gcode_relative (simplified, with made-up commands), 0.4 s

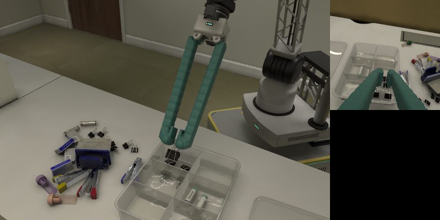R 746 604 112, 44 53 -72, 77 -64 0, 11. Camera 900 1154 592, -18 -80 -57, -98 22 0

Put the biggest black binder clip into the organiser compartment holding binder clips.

G91 G1 X-5.5 Y-7.2 Z-30.1 A0.0 B0.0 C0.0 S7.7
